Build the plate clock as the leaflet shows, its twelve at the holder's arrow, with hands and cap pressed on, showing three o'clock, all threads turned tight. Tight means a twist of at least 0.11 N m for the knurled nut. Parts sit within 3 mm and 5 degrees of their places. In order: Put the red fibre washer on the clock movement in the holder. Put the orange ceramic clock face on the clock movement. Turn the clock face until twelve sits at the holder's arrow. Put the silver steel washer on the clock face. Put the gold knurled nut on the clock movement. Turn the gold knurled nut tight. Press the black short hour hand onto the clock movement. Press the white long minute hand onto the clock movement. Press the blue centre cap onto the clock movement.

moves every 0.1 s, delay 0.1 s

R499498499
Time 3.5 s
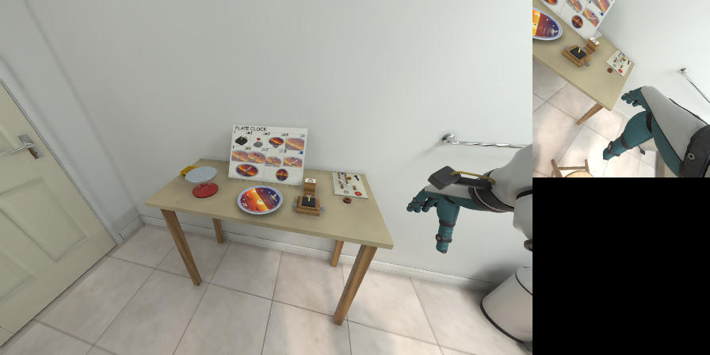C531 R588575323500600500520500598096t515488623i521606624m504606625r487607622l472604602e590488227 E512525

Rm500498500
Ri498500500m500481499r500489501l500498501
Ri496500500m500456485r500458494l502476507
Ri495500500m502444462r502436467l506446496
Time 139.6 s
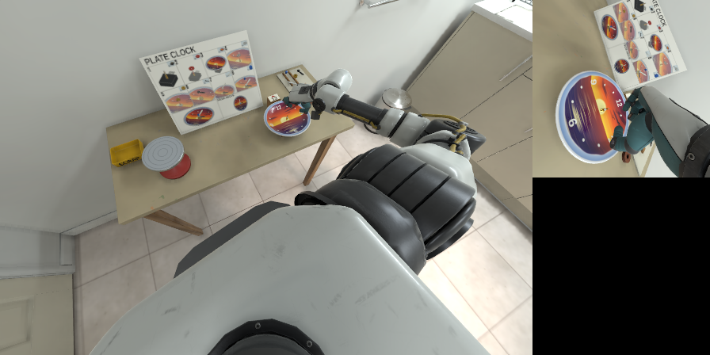C565 R531638396504595531406492534019t517523606i517571607m506543574r490540566l478539559e596576310 E465565

R504495499504480496500
R502496499503485497500
R501497498502491498500
hold
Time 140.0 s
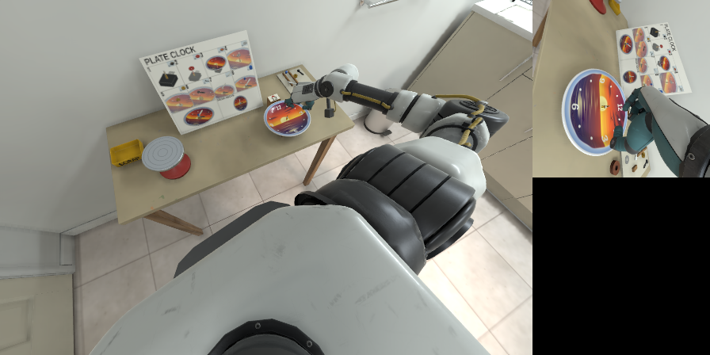C565 R532636396500593536401495513019t517523606i517571607m506543574r490540566l478539559e597570312 E465565

hold
R499499499499499500500
hold
R499498499500500500500
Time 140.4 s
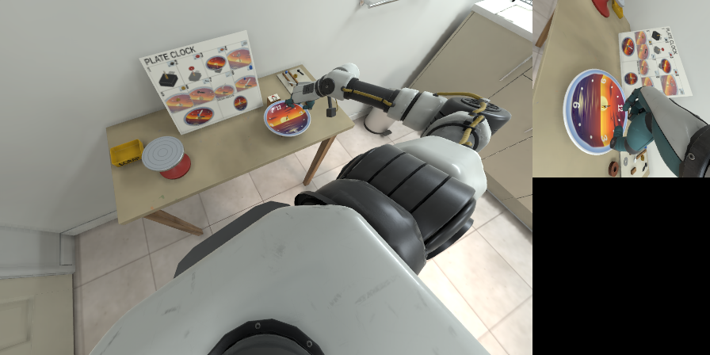C565 R532636396500593536401495511019t517523606i517571607m506543574r490540566l478539559e596570313 E465565

hold
hold
hold
B502494502
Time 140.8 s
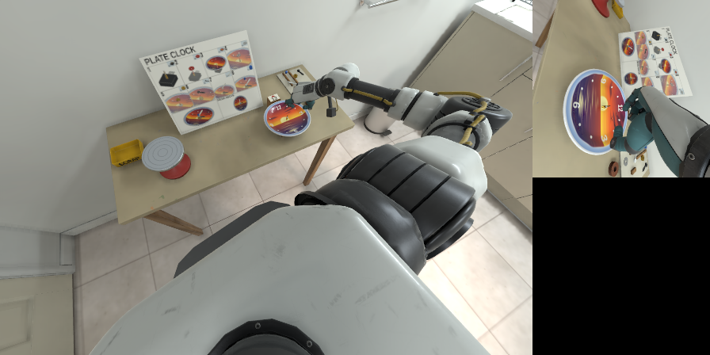C565 R532636396500593536401496511019t517523606i517571607m506543574r490540566l478539559e597569313 E465565

B505485504
B509473508
B513463511
B517454513
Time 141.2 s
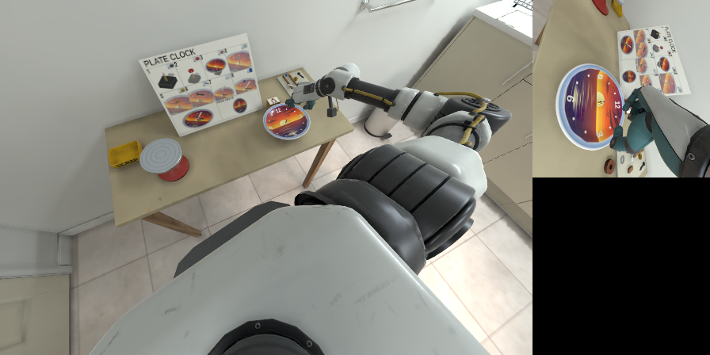C564 R533636397500593536401496512019t517523606i517571607m506543574r490540566l478539559e598570315 E465565

B519449514
B520445516
B520444517
B519446516
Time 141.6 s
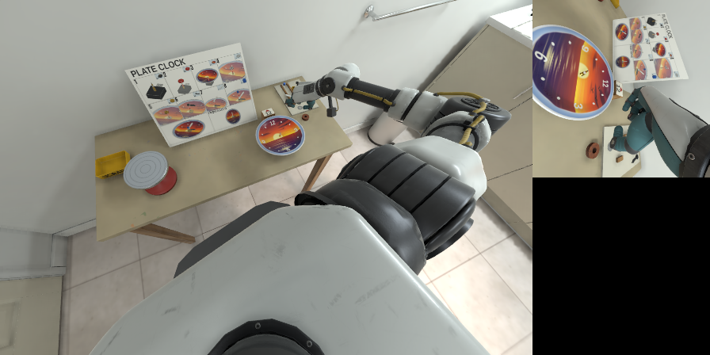C565 R532637396500593536401495512019t517523606i517571607m506543574r490540566l478539559e596569312 E465565

B518449515
B517454514
R498498498 B514462511
B510472508
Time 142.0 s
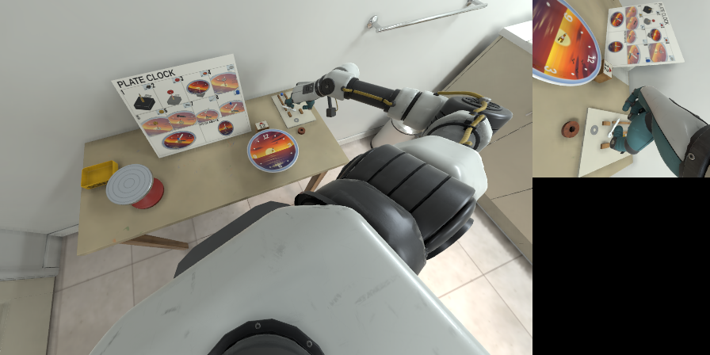C565 R531637395500593536401495512019t517523606i517571607m506543574r490540566l478539559e596569311 E465565

B506482505
hold
hold
hold
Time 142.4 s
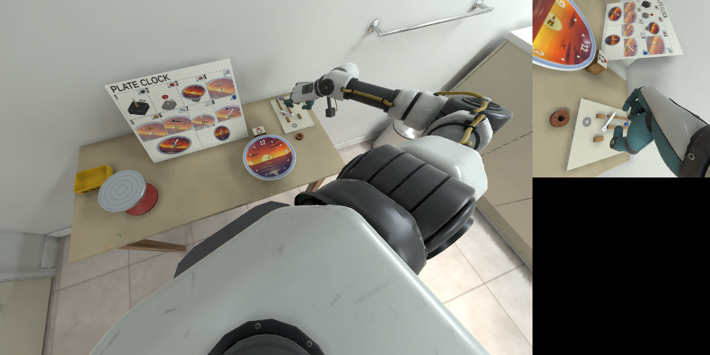C565 R531636395500593536401496511019t517523606i517571607m506543574r490540566l478539559e596569312 E465565

hold
hold
hold
hold
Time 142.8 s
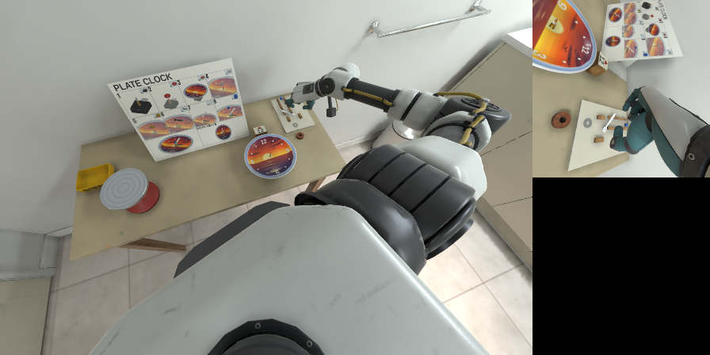C565 R532636396500593536401496511019t517523606i517571607m506543574r490540566l478539559e597569313 E465565

hold
hold
hold
hold
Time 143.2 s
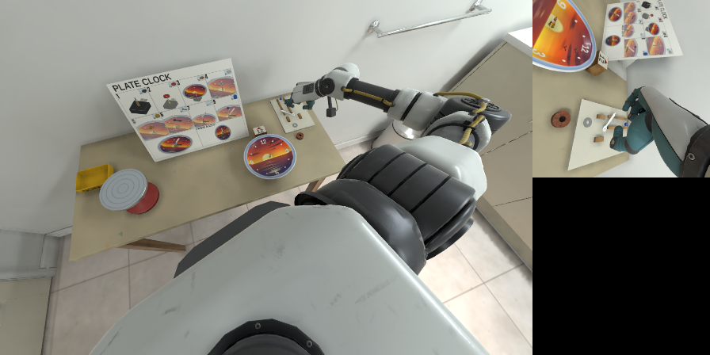C565 R532636396500593536401496512019t517523606i517571607m506543574r490540566l478539559e597569313 E465565

R501509501494500500500
R501521502487501500500
R499533502480501500500
R499536501477500499500
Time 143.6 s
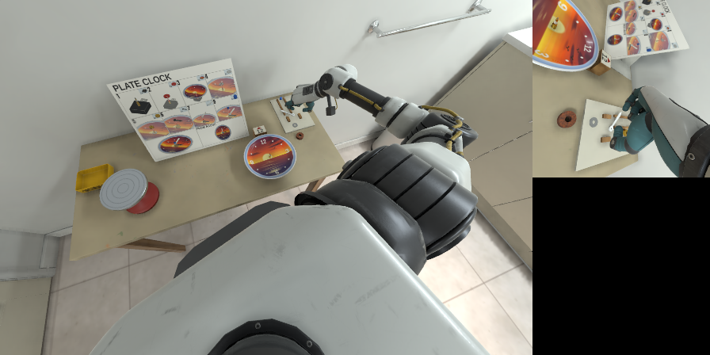C565 R533644397500598522401497513019t517523606i517571607m506543574r490540566l478539559e587586313 E465565

R497531500480499500500
R497523499485499500500
R499511499
R501503498497500499500
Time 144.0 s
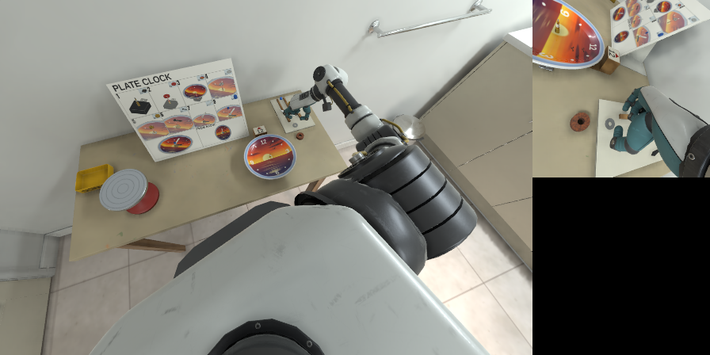C565 R532654395499600500401499512019t517523606i517571607m506543574r490540566l478539559e572597318 E465565

hold
hold
hold
hold
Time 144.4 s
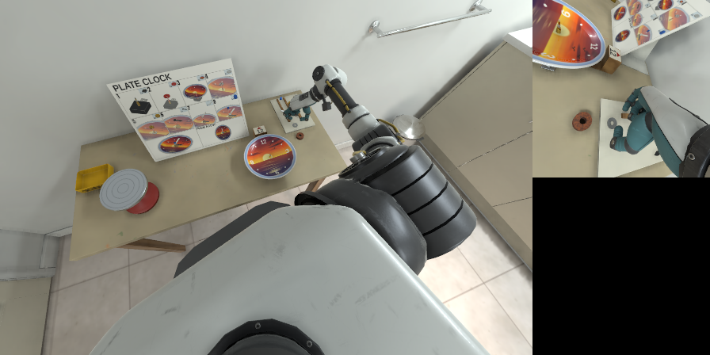C565 R533655396500600500401500512019t517523606i517571607m506543574r490540566l478539559e572597318 E465565

hold
R500508500
R500517500
R500520499
R500515499
R499510499
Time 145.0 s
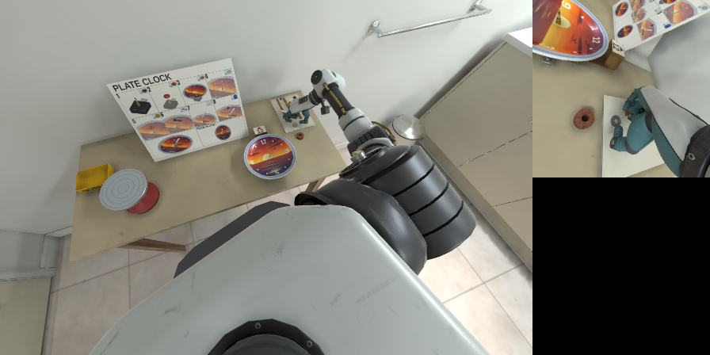C565 R533661396500600499401500512019t517523606i517571607m506543574r490540566l478539559e568599318 E465565

R499506499501501500500
R500503499
hold
hold
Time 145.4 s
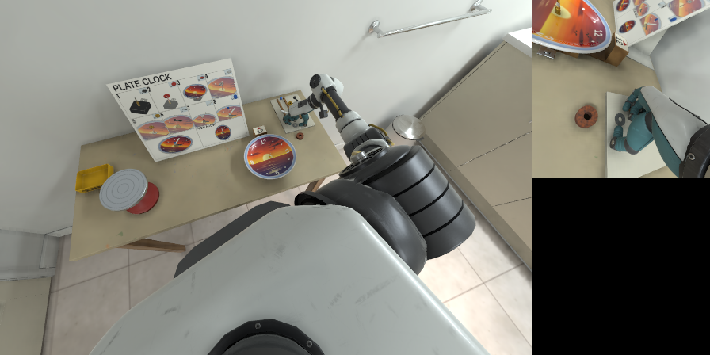C565 R533664396500600500401500513019t517523606i517571607m506543574r490540566l478539559e567600318 E465565

hold
hold
Rt500505500i500496500
hold
hold
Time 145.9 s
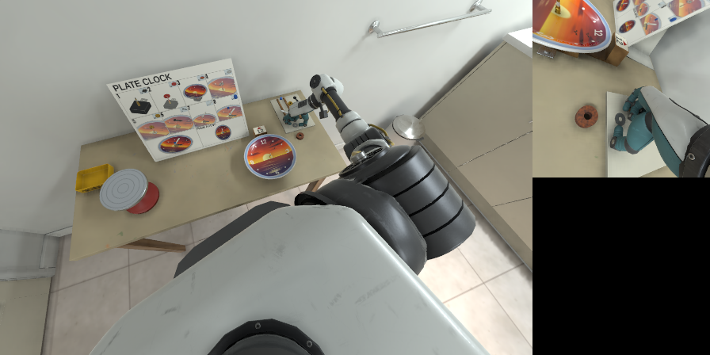C565 R533664396500600500401500513015t517526606i517569607m506543574r490540566l478539559e567600318 E465565

Ri500496501
Ri500496501
Rt500497500
Rt500496500i501495500
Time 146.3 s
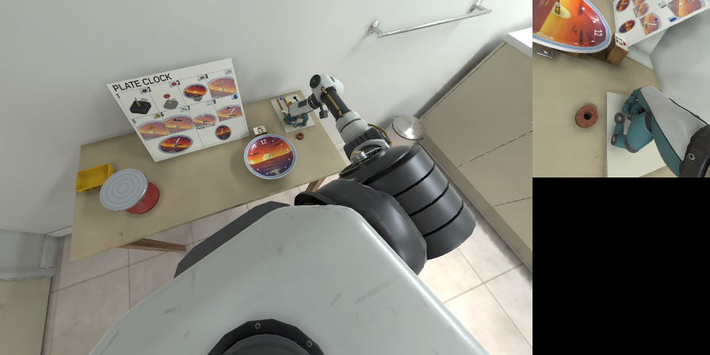C565 R533664396500600500401500513012t517528606i517566608m506543574r490540566l478539559e567600318 E465565

Ri501495500
Ri501495500
Ri500495500
Ri500495500
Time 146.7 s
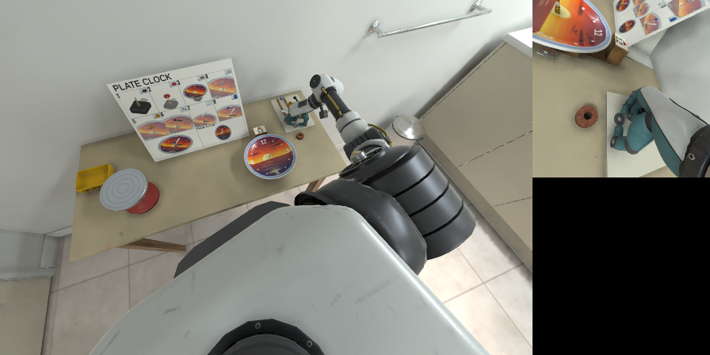C565 R533664396500600500401500513013t517525606i518562608m506543574r490540566l478539559e567600318 E465565

Ri500495500
Ri501495500
Ri501495500
Rt500502499i500499499
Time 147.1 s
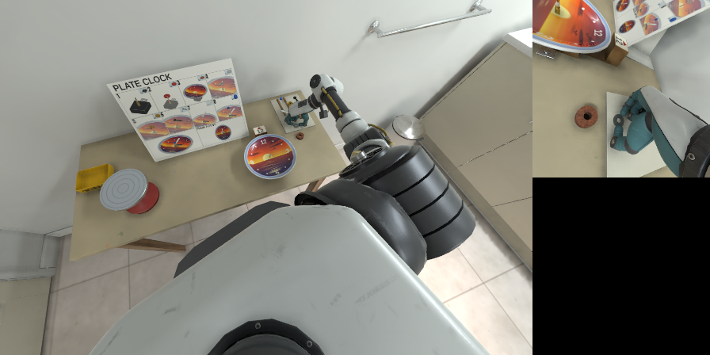C565 R533664396500600500401500513012t517524606i518559608m506543574r490540566l478539559e567600318 E465565

Rt500505499i500497498m500500498r500500498l500500499
Rt500506498i500496497m500500497r500500497l501500497
Ri501495498
R499498499t500503498m500500497r500500497
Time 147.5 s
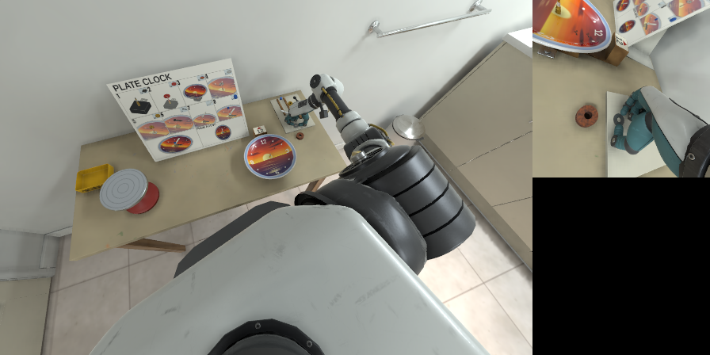C565 R533664396500600500401500513010t517527607i518561608m506543572r490540564l479539557e567600319 E465565

R499496499m500500497r500500497l501501498
R498488498m500500497l501500498
R497477496t500501498i501494497m500500497r500500497l500500498
R493469488503500500500t500500499i501496498m500500497r500500497l500500498
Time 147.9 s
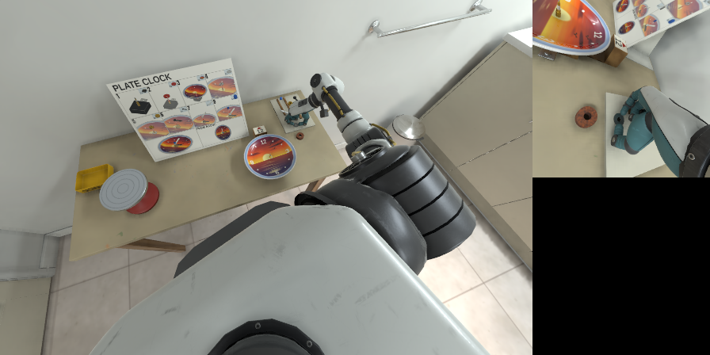C565 R533660395500600500401500513010t517527607i518561609m506543568r490540561l479540555e570599317 E465565

R487469476505500501500m500501498r500501498
R481470466507500501500i501496498r500502500l500501500
R477470460508500501500m500500501
R474470456509500501500i500495498m500500501
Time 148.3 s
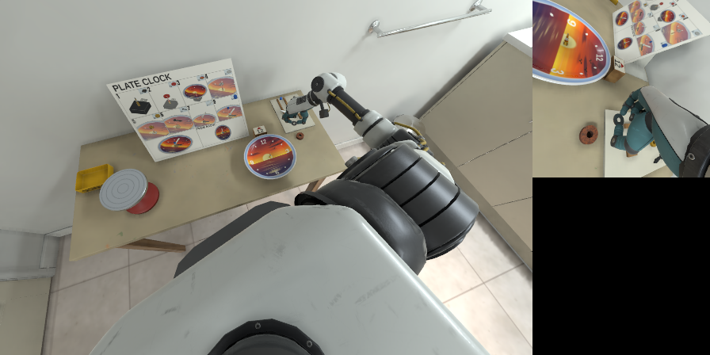C565 R526648385500600509401499513011t517526607i519560608m506544566r490541560l479540554e587589310 E465565

R471474453506500502500t500502499m501500500r499501499
R469481451i501495497m500500498l500500499
R468493451497499501500t500503498i501494497r499501498l500501498
R468503452494499500500m500500497r500501498
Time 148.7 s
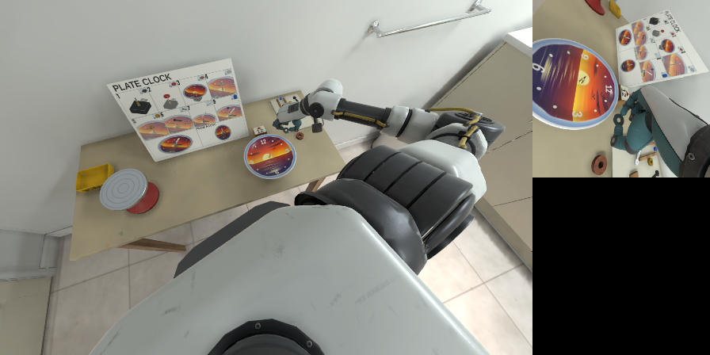C565 R515641366499599514401497513011t517526607i518560608m506544566r490542559l478541553e598575308 E465565

R469509454491500499500i501495497m500501498r500501498l500501498
R472510459491500499500t500501499i501496498m500501500l501500500
R477508467492500499500i501497498m500500502r500499501l501499501
R485505478495500499500i501496498m500499503r500499502l501499502
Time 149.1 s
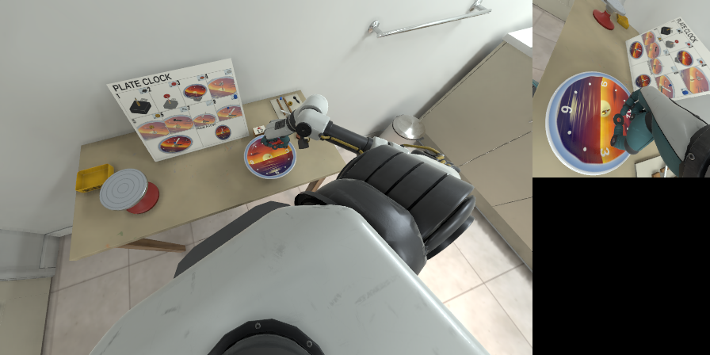C565 R505645350499600503401499513011t517526607i518560608m506545565r490543557l479541552e589598296 E465565

R492503489497500499500r500499503
hold
hold
hold
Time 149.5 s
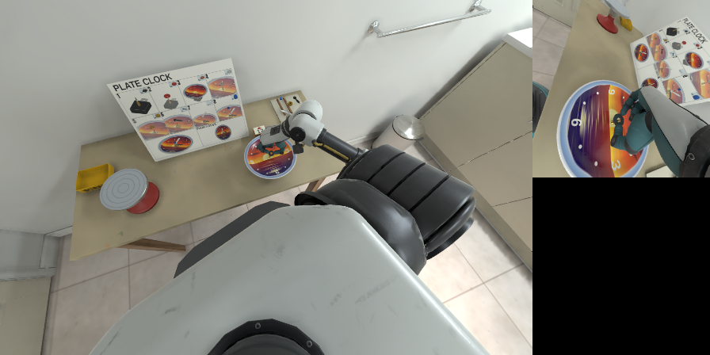C565 R503646347500600500401500513011t517526607i518560608m506544567r490542560l479541554e586603293 E465565

hold
hold
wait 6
R498500500
hold
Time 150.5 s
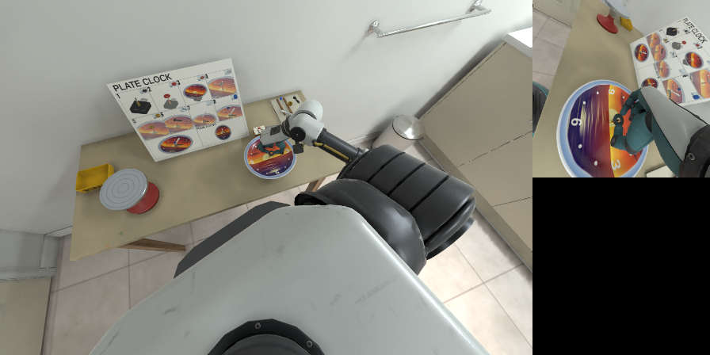C565 R503646347500600500401500513011t517526607i518560608m506544567r490542560l479541554e586603293 E465565

hold
hold
R497498502
R495498503
R495499503
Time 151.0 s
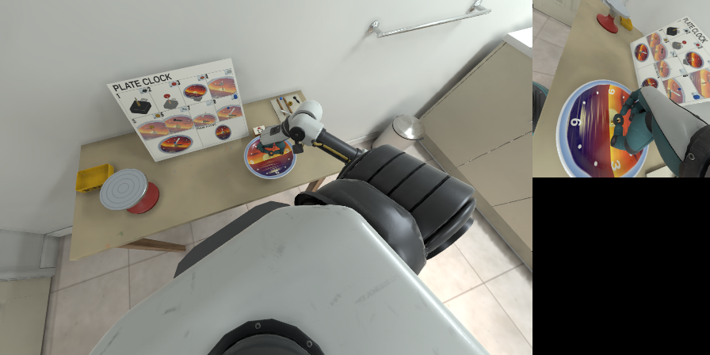C565 R503646348500600500401500513011t517526607i518560608m506544567r490542560l479541554e584604293 E465565

hold
R499499500
hold
hold
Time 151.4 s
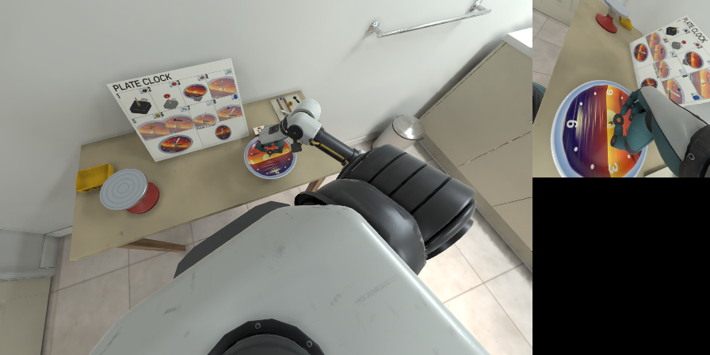C565 R502646348500600500401500513011t517526607i518560608m506544567r490542560l479541554e584605293 E465565

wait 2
R499500500
R499502500
R499504500
R499505500
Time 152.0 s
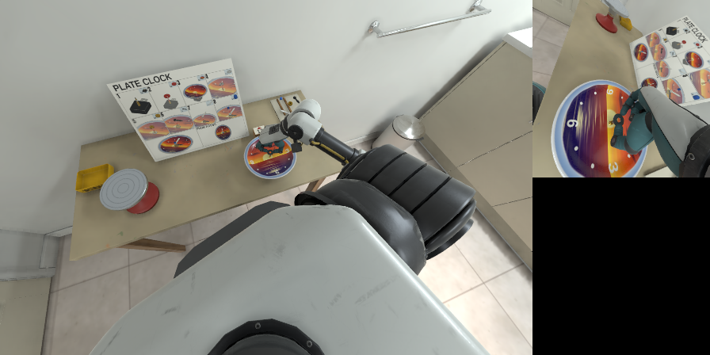C565 R502647348500600500401500513011t517526607i518560608m506544567r490542560l479541554e583606292 E465565

R499505500
R499505500
R499504500
R499504500
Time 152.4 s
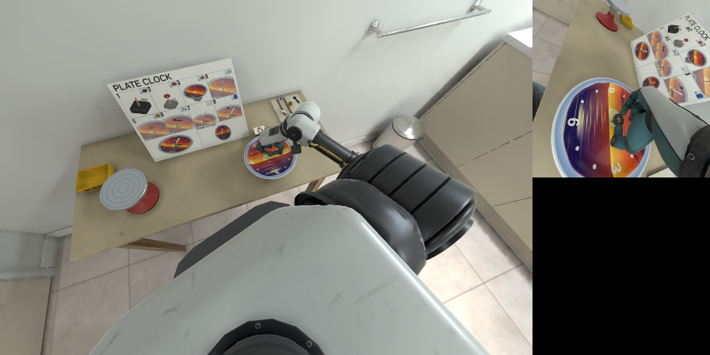C565 R502649348500600500401500513011t517526607i518560608m506544567r490542560l479541554e582607291 E465565

R499505500
R499505499
R499505499
R498504499
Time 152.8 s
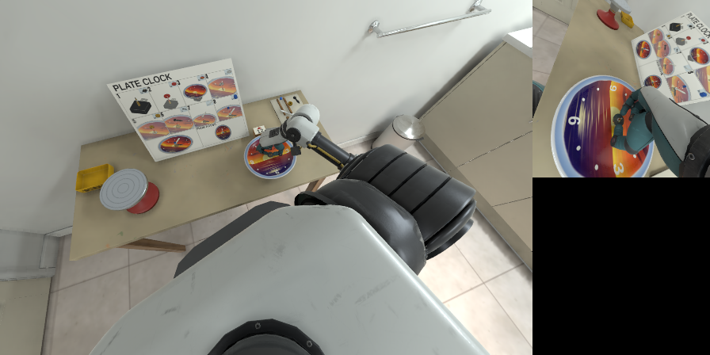C565 R502651348500600500401500513011t517526607i518560608m506544567r490542560l479541554e581609290 E465565

R498504500
R499504500
R499504500
R499503500
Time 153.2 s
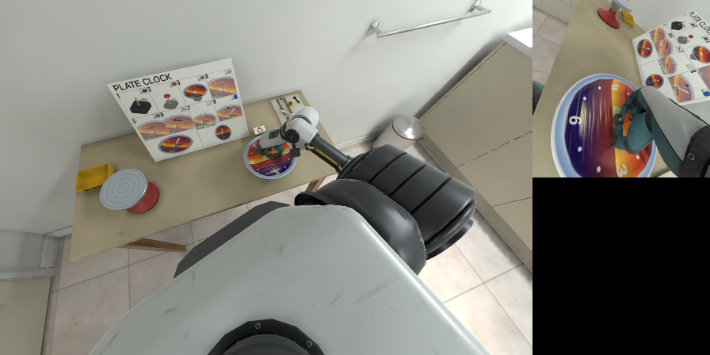C565 R502654348500600500401500513011t517526607i518560608m506544567r490542560l479541554e579610289 E465565

R499502500
R499502499
hold
R499499500
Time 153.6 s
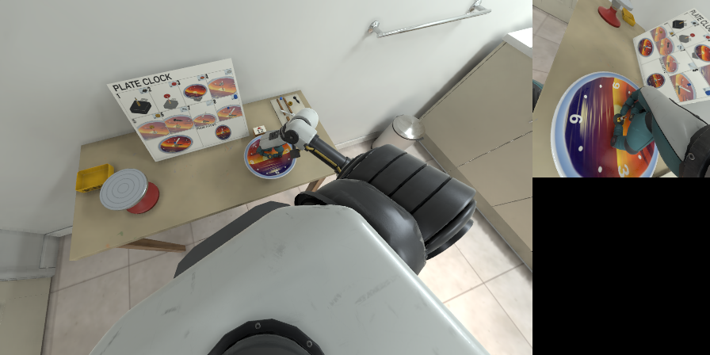C565 R502655348500600500401500513011t517526607i519560608m506544567r490542560l479541554e579611288 E465565

hold
R499499500
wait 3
Ri500497499
Rt500501499i500499499
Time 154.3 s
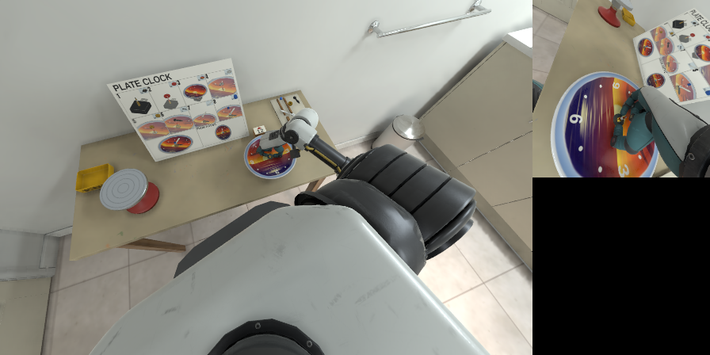C565 R502655348500600500401500513011t517526607i519560608m506544567r490542560l479541554e579611288 E465565

Rt500499500i500501500
Rt500497500i500503500
Rt500494500i500505500
Rt500497500i499510500m500500503r500500502l500500502
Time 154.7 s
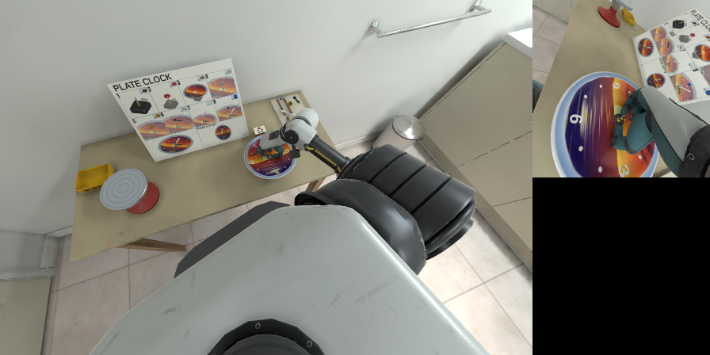C565 R502655348500600500401500513014t517524607i518561608m506544567r490542560l479541554e579611288 E465565

Rt500501500i499510500m500500505r500498503
Ri498509500m500500506r500499505
Rr500499503l500500502
Rm500500503r500500502
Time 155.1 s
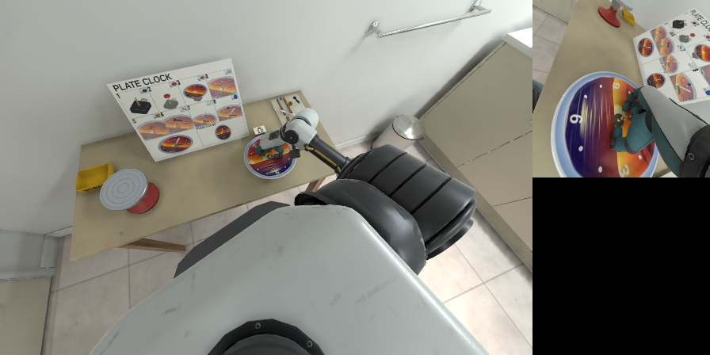C565 R502655348500600500401500513019t517523607i517572608m506544572r490540564l478541556e579611288 E465565

R499498500i499501500r500500502l500500502
R500489502500501500500i499500500
R501478506501503501500i500498500r500500501
R507475522505509502500i500497500l500499501
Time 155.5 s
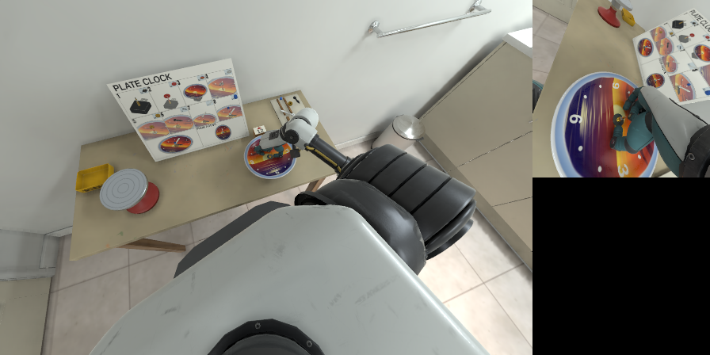C565 R502652349500600500401500514020t517524607i516574608m506544574r490540566l478541558e582608291 E465565

R513480538509516504500
R518484550512521505500i500498500
R518486552513522506500l501499501
R518487553513523506500
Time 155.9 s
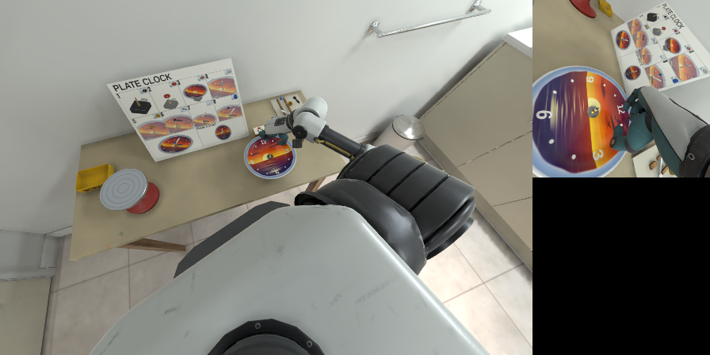C565 R508645365496599513407492535018t517524607i517571608m506544574r490540566l478540559e590597296 E465565

R517488553512523505500
R517492555509523504500
R518498556505523503500
R518506557498523502500
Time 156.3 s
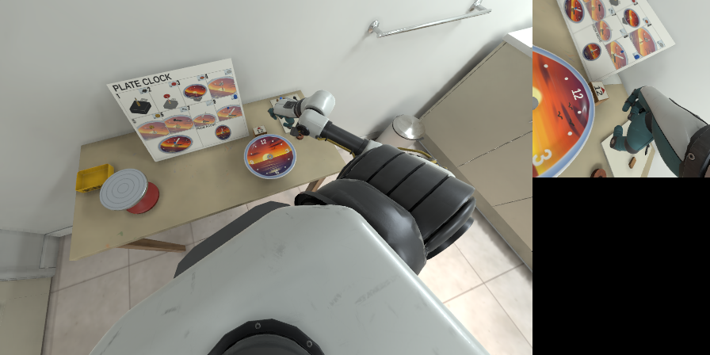C565 R515641387495596527422479559018t517524607i517570608m506544574r490540566l479539560e585600299 E465565

R517512557493523502500
R516517557489523502500
R517519556488522501500
R515518551488520501500
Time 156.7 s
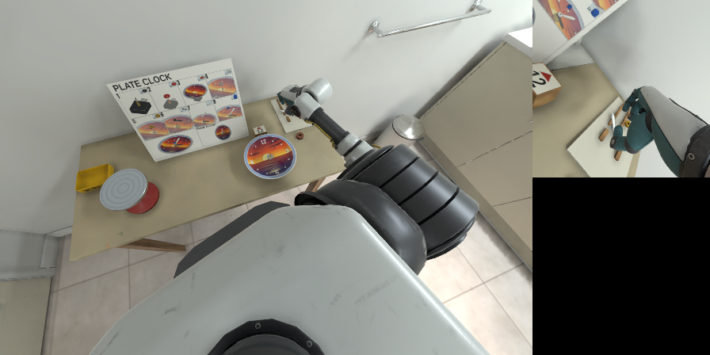C565 R523646409499598518445485582018t517524607i517570608m506544574r490540566l479539560e566608310 E465565

R514516546489519501500
R511513538490516501500
R508510529492513500500
R504505517495508500500
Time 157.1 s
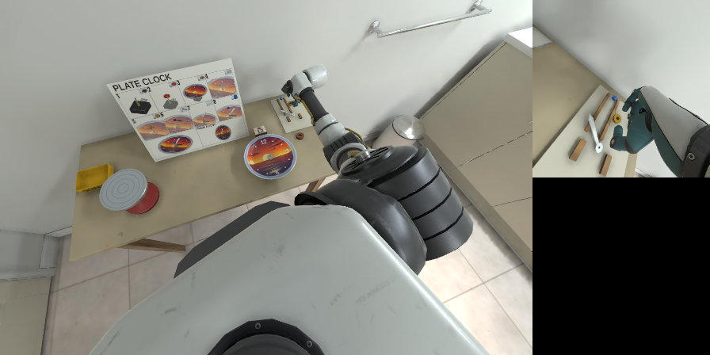C565 R529653426500600502466498594018t517524607i517570608m506544574r490540566l479539560e548603324 E465565

R500502507
hold
hold
hold
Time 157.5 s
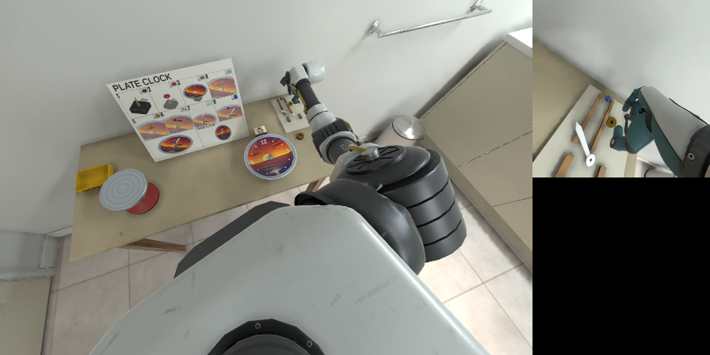C565 R530654429500600499471500596018t517524607i517570608m506544574r490540566l479539560e545601327 E465565

hold
hold
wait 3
R500497497
R500496496
